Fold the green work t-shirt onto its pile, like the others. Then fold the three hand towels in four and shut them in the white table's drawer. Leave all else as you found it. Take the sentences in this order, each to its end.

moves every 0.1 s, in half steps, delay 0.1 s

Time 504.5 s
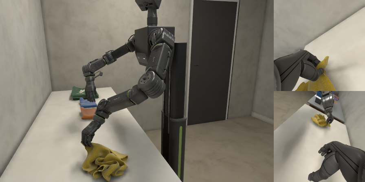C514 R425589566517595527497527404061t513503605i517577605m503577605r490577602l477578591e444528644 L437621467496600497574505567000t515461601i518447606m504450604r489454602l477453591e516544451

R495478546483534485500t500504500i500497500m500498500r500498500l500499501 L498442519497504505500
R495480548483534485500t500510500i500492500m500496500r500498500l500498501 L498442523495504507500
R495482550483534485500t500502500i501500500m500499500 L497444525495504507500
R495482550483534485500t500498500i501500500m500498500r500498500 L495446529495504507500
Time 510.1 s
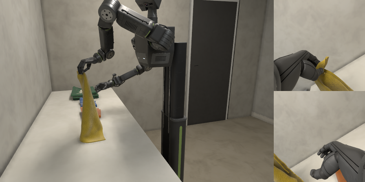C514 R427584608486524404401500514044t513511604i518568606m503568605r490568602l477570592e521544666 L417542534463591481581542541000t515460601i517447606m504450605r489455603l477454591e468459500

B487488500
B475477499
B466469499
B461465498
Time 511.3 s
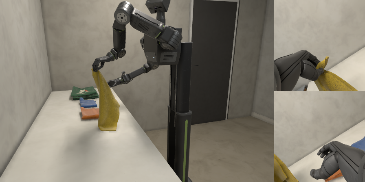C514 R443584634485525404401500515044t513511604i518568606m503568605r490568602l477570592e538545693 L432542560463591482581541541000t515460601i517447606m504450605r489455603l477454591e484459527

hold
hold
hold
hold
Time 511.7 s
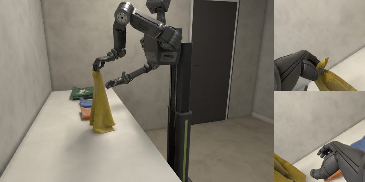C514 R444584636485524404401500515044t513511604i518568606m503568605r490568602l477570592e538544693 L433542562463591481581542541000t515460601i517447606m504450605r489455603l477454591e484459527

hold
hold
hold
hold
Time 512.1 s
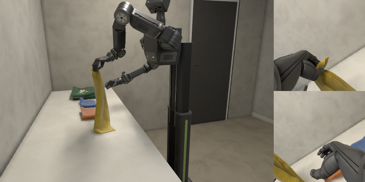C514 R443584635485524404401500515044t513511604i518568606m503568605r490568602l477570592e538545693 L433542561463591482581541541000t515460601i517447606m504450605r489455603l477454591e484459527

hold
hold
hold
hold
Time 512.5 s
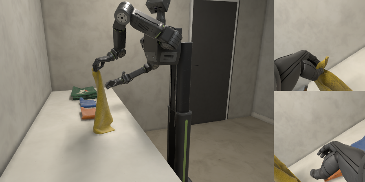C514 R443584635485524404401500515044t513511604i518568606m503568605r490568602l477570592e538545693 L433542562463591481581542541000t515460601i517447606m504450605r489455603l477454591e484459527

hold
hold
hold
hold
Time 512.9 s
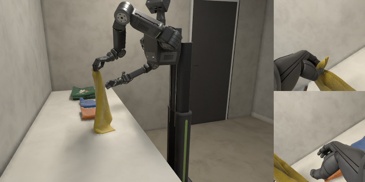C514 R443584635485524404401500515044t513511604i518568606m503568605r490568602l477570592e538545693 L433542562463591481581542541000t515460601i517447606m504450605r489455603l477454591e484459527

L502494498
L502486498
L502476498
L502468498
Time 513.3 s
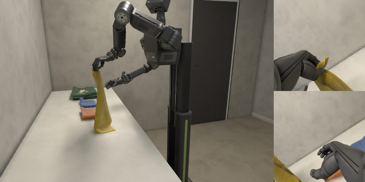C514 R443584635485524404401500515044t513511604i518568606m503568605r490568602l477570592e538545693 L433541561463591481581542541000t515460601i517447606m504450605r489455603l477454591e484459527

L500460498
L497454496
L497450496
L497448496e524464497
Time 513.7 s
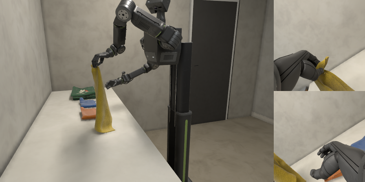C514 R443584635485524404401500515044t513511604i518568606m503568605r490568602l477570592e538545693 L432534561463591481581541541000t515460601i517447606m504450605r489455603l477454591e486456525

L497446496498500502500e530454508
L497444496e532456508
L499444496e529464501
L499446496e527470491
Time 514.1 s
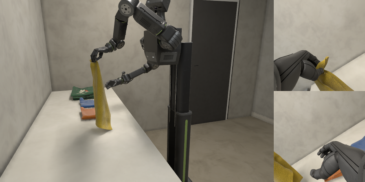C514 R443584635485524404401500515044t513511604i518568606m503568605r490568602l477570592e538545693 L431526561462591481581542541000t515460601i517447606m504450605r489455603l477454591e491449525

L499446494e524474489
L498446492e524476487
L498446492e524476487
L498446492
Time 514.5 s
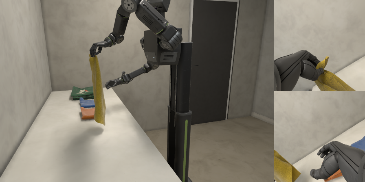C514 R443584635485524404401500515044t513511604i518568606m503568605r490568602l477570592e538545693 L430517560462591481581542541000t515460601i517447606m504450605r489455603l477454591e495444523

L499446494
L500446492
L500446490
L502448489
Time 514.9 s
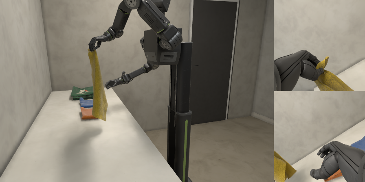C514 R443584635485524404401500515044t513511604i518568606m503568605r490568602l477570592e538545693 L430508559462591481581542541000t515460601i517447606m504450605r489455603l477454591e499441521

L502452489
L502458491e521486492
L501466494e516488497
L501476494e512490498
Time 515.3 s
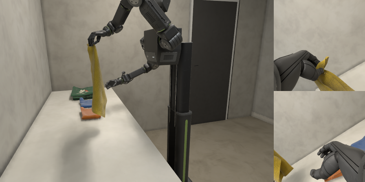C514 R443584635485524404401500515044t513511604i518568606m503568605r490568602l477570592e538545693 L429501558462591481581542541000t515460601i517447606m504450605r489455603l477454591e503439518

L503486495
hold
L504496497
hold
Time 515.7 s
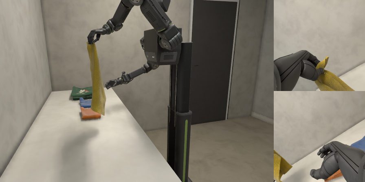C514 R443584635485524404401500515044t513511604i518568606m503568605r490568602l477570592e538545693 L429498557462591481581542541000t515460601i517447606m504450605r489455603l477454591e504437518

hold
hold
hold
hold
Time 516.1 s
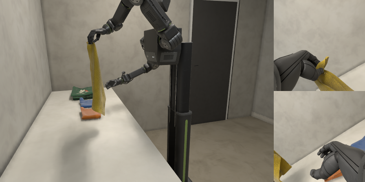C514 R443584635485524404401500515044t513511604i518568606m503568605r490568602l477570592e538545693 L429498557462591481581542541000t515460601i517447606m504450605r489455603l477454591e504437518

hold
hold
hold
hold
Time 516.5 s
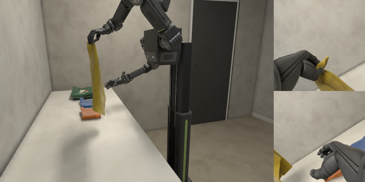C514 R443584635485524404401500515044t513511604i518568606m503568605r490568602l477570592e538545693 L429498557462591481581542541000t515460601i517447606m504450605r489455603l477454591e504437518

hold
hold
hold
hold
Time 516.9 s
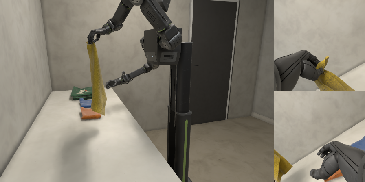C514 R443584635485524404401500515044t513511604i518568606m503568605r490568602l477570592e538545693 L429498557462591481581542541000t515460601i517447606m504450605r489455603l477454591e504437518

hold
hold
hold
hold
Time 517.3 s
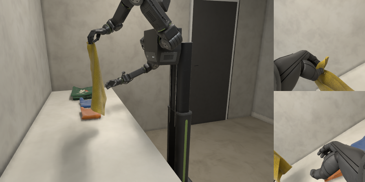C514 R443584635485524404401500515044t513511604i518568606m503568605r490568602l477570592e538545693 L429498557462591481581542541000t515460601i517447606m504450605r489455603l477454591e504437518

hold
hold
hold
hold
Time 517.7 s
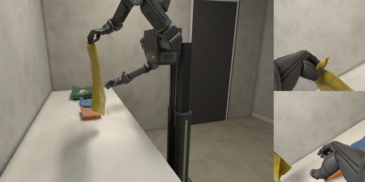C514 R443584635485524404401500515044t513511604i518568606m503568605r490568602l477570592e538545693 L429498557462591481581542541000t515460601i517447606m504450605r489455603l477454591e504437518

hold
hold
hold
hold
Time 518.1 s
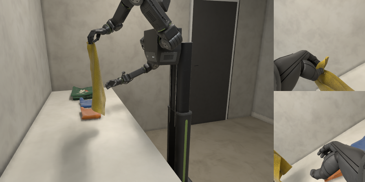C514 R443584635485524404401500515044t513511604i518568606m503568605r490568602l477570592e538545693 L429498557462591481581542541000t515460601i517447606m504450605r489455603l477454591e504437518

hold
hold
hold
R501500494 L504498497500502500500
R500500490t500499500 L504498497500504500500
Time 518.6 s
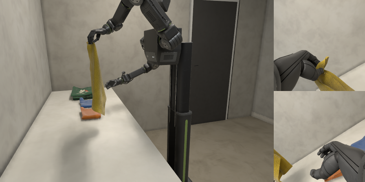C514 R443584635485524404401500515044t513511604i518568606m503568605r490568602l477570592e538545693 L429498557462591481581542541000t515460601i517447606m504450605r489455603l477454591e504437518

R499502482498498500500e498516488 L506498497500508500500
R499502476r500501500e497520482 L506498497500510500500
R498504468496496501500e495526476 L507498497500512500500
R497506462t500499500i500501500m500501500l500501500e493528475 L507498495500514500500
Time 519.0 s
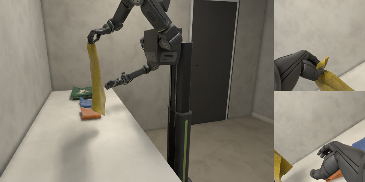C514 R443584632486523404401500515045t513511604i518568606m503568605r490569602l477570592e537546692 L429498557462591483583542537000t515460601i517447606m504450605r489455603l477454591e505437516

R494506458496496501500e492532471 L505500495500518500500
R494506458496496501500r500501500e492532469 L505500495500518500500
R494506456496496501500 L505498495500518502500
R494508456496496501500t500499500i500501500m500501500l500501500 L507498495500518502500i499526488
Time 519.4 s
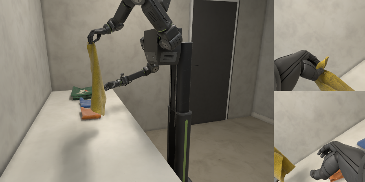C514 R442585626488521403401500512046t513510604i518569606m503569605r490569602l477571592e536551687 L430498557460591486586542529000t515460601i517447606m504450605r489455602l477454591e506438512

R494506456496496501500 L507498495500518500500
R496506458496496501500t500499500r500501500 L507498495500518500500
R496506458496496501500 L507498495502518500500
R496506458496496501500t500499500i500501500m500501500 L505498495500518500500
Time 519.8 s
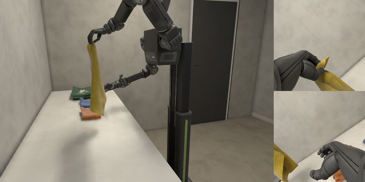C514 R440587619490518402401500510048t512509604i518570606m503570605r490570602l476572592e534555683 L430498557459591490588542520000t516460601i518447606m504450605r489455602l477454591e508438508

R496506456496496501500 L505498495500518500500
R494504456496496501500t500499500i500501500r500501500l500501500 L505498495500518500500
R496506456496496501500t500499500 L507498495500520500500
R496506458496496501500t500499500i500501500m500501500 L507498495500520500500e513508473
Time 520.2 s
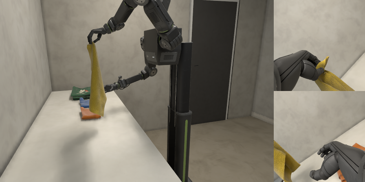C514 R439588612492516402400500508049t512508604i518570606m503571605r490571602l476573592e531558680 L430498556458591495590542510000t516460601i518447606m504450605r489456602l477454591e509440503

R496506458 L507498495500520500500e514506475
R496504458498496500500t500499500r500501500 L507498495500518500500
R496504458498496500500 L506498497500518500500
R496504458496496501500l501501500 L506498497502520502500
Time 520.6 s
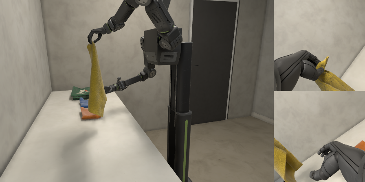C514 R438589605494514401400500506051t512508604i518571606m503571605r490572602l476573592e528561676 L431498556458591499591542500000t516460601i518447606m504451605r489456602l477454591e512441498

R494504458496496501500 L506500497502520500500
R496504458498496500500t500499500i500501500m500501500 L505500495500520500500
R496504456498496500500 L505498495500520500500
R496504458498496500500e476510482 L507498495500520500500
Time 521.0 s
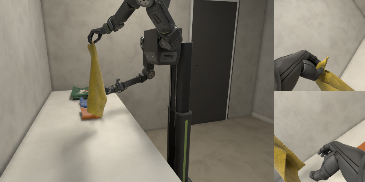C514 R437590597497512401400500503052t512507604i518572606m503572605r490572602l477574592e525564672 L431498555458591505590542490000t516460601i518447606m504451605r489456602l477454591e513443494

R496504458496496501500 L507498497500520500500
R496504458r500501500 L506498497500520500500t502472481
R496504458498496498500 L506498497500520502500
R496502458498496498500t500499500i500501500 L505498495500520502500m500511495
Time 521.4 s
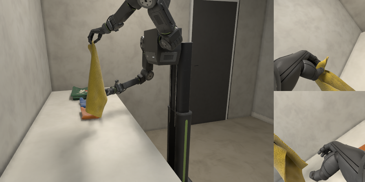C514 R436591590499510400400500501053t512507604i518572606m503572605r490572602l477574592e522566668 L432498555459591509588542480000t517460601i518447606m504451605r489456602l477454591e515445490

R496504460498496500500 L506498497500520500500
R496502460496496501500 L506498497500520500500e513502491
R497502464 L506498497500518500500
R498502470498496500500m500501500l500501500 L506498497500514500500l500501500
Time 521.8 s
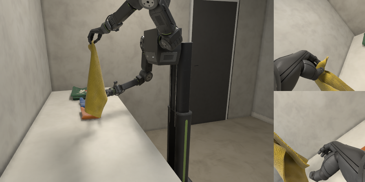C514 R435591583501508400400500499054t512506604i518573606m503572605r490573602l477574592e519568664 L432498554460591514585542470000t517460601i518447606m502452605r489456602l477454591e517447487

R499500476 L506498499500512500500r500501500
R501502482 L504498499500508500500
hold
hold
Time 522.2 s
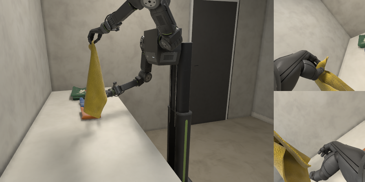C514 R434592579503507400400500497054t512506604i518573606m503573605r490573602l477575592e517569661 L433498554461591517583542465000t517460601i518447606m502452605r489456602l477455591e519446486

R502498500
hold
hold
hold
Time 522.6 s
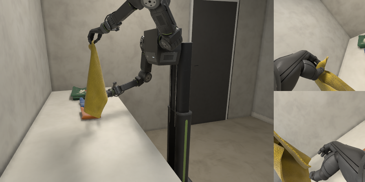C514 R434592579503508400400500497054t512506604i518573606m503573605r490573602l477575592e517569660 L433498554461591517583542464000t517460601i518447606m502452605r489456602l477455591e519446486

hold
R500500502 L503500504
hold
hold
R502498502
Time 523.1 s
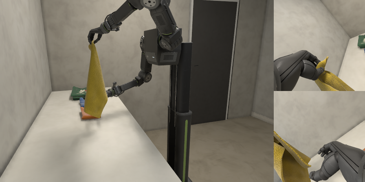C514 R434592579503508400400500497054t512506604i518573606m503573605r490573602l477575592e517569660 L433498554461591517583542464000t517460601i518447606m502452605r489456602l477455591e518446486

hold
hold
hold
hold
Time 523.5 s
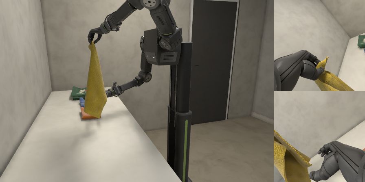C514 R434592579503508400400500497054t512506604i518573606m503573605r490573602l477575592e517569660 L433498554461591517583542464000t517460601i518447606m502452605r489456602l477455591e518447486

hold
hold
hold
hold
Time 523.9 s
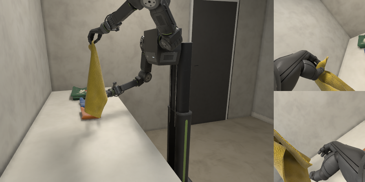C514 R434592579503508400400500497054t512506604i518573606m503573605r490573602l477575592e517569660 L432498554461591517583542464000t517460601i518447606m502452605r489456602l477455591e518447486

hold
hold
hold
hold
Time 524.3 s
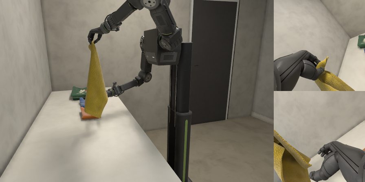C514 R434592579503508400400500497054t512506604i518573606m503573605r490573602l477575592e517569660 L433498554461591517583542464000t517460601i518447606m502452605r489456602l477455591e518447486

hold
hold
hold
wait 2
R501498496
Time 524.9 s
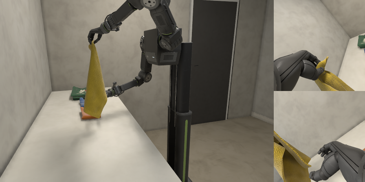C514 R434592579503508400400500497054t512506604i518573606m503573605r490573602l477575592e517569660 L433498554461591517583542464000t517460601i518447606m502452605r489456602l477455591e518447486

R500498492
R497498484
R496500478498500500500m500499500
R494500471
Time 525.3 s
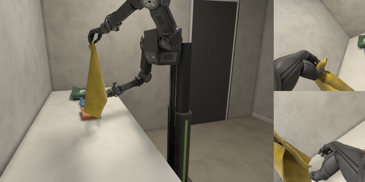C514 R434592578503508400400500497054t512506604i518573606m503573605r490573602l477575592e516569660 L433498554461591517583542464000t517460601i518447606m502452605r489456602l477455591e518447486

R495500464t500501500i500499500l500499500
R497498462
R498498460i500501500r500499500
R498498460i500499500
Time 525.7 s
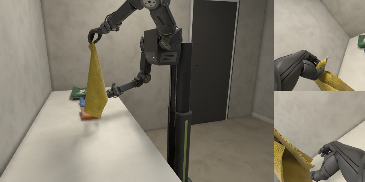C514 R433592573503507400400500497054t512506604i518572606m503572605r490573602l477574592e515570655 L432498554461591517583542464000t517460601i518447606m502452605r489456602l477455591e518447486

R498498460t500501500i500501500
R502500459i500499500l500499500
R503500461i500501500
R503500465i500499500m500499500
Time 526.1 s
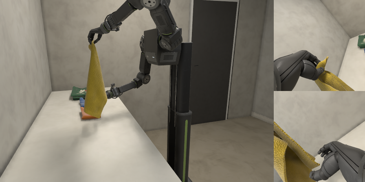C514 R432592567503507400400500497053t512507604i518572606m503572605r490572602l477574592e513571651 L433498554461591517583542464000t517460601i518447606m502452605r489456602l477455591e518447486

R505500471
R504500477
R503498483
R502498491
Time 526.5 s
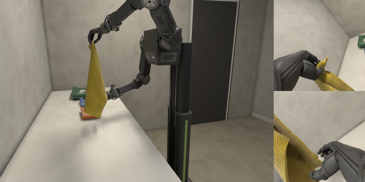C514 R432592560503507400400500497052t512507604i518572606m503571605r490572602l477573592e512572647 L433498554461591517583542464000t517460601i518447606m502452605r489456602l477455591e518447486

hold
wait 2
Rt500502500r500497500l500497500
Rt501512500i500495500m500497500
Rt500503500i500499500m500498500r500498500
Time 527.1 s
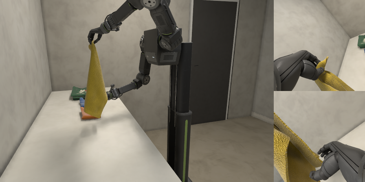C514 R432592559503507400400500497051t512508604i518572606m503571605r490572602l477572592e512572646 L433498554461591517583542464000t517460601i518447606m502452605r489456602l477455591e518447486

Rt500509500i500496500m500497500r500499500
Rt501518496i499490498m500493499r500496500l500497500
Rt500499500i500499500m500499500
Ri500499500m500498500
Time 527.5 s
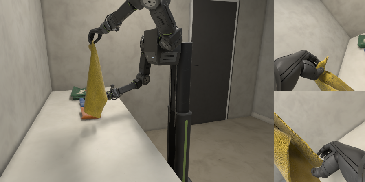C514 R432592559503507400400500497035t513519604i518566605m503567605r490569602l477569592e512572646 L433498554461591517583542464000t517460601i518447606m502452605r489456602l477455591e518447486

hold
hold
hold
Rt500501500r500497500l500497500
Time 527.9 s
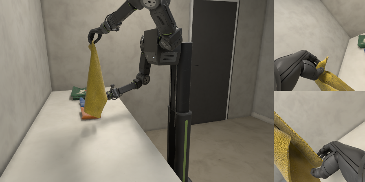C514 R432592559503507400400500497040t513513604i518565605m503565605r490566602l477567592e512572646 L433498554461591517583542464000t517460601i518447606m502452605r489456602l477455591e518447486

Rt501512498i500494499m500497499
Rt500502500i500498500m500498500l500498500
Rt500509499i500495500m500497500
Rt501517495i500490498m500494499r500497500l500497500
Rt500500501i500498500m500497500
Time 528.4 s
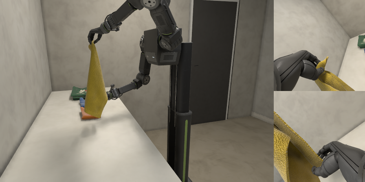C514 R432592559503507400400500497031t513519604i518562605m503563605r490563602l477565592e512572646 L433498554461591517583542464000t517460601i518447606m502452605r489456602l477455591e518447486

Rt500507499i500495499m500497500
Rt499490503i500504501m500500501
Rt499496501i500502501r500497500l500497500
Rt500502500i500499500m500499500
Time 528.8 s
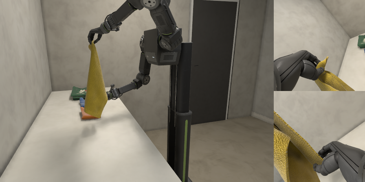C514 R432592559503507400400500497019t513527603i518556604m503559605r490560602l477562592e512572646 L433498554461591517583542464000t517460601i518447606m502452605r489456602l477455591e518447486

Rt500501500i500499500m500498500l500498500
Rt500502500i500496500m500495500r500496500l500496500
Rl500497500
Rt501511497i500495499m500498499
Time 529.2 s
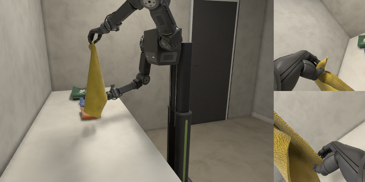C514 R432592559503507400400500497020t513525604i518556605m503557605r490557602l477559592e512572646 L433498554461591517583542464000t517460601i518447606m502452605r489456602l477455591e518447486

Rt500500501i500499500m500499500
Rt501509498i500495499m500497500
R502500500500498498500t499496502i500501501m500499501r500497500l500498500
Rt500503499i500499500m500499500r500495500l500495500
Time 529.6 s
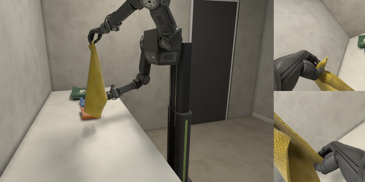C514 R432592559503507400400500497012t513529604i518553605m503554605r490554602l477557592e512572646 L433498554461591517583542464000t517460601i518447606m502452605r489456602l477455591e518447486

Rt501515494i500493497m500496498r500495500l500494500
R502498502500500500500t500502500i500499500m500499500r500498500l500497500
Rt501508497i500496499m500497499r500498500l500497500
Rt502516493i499491497m500496499
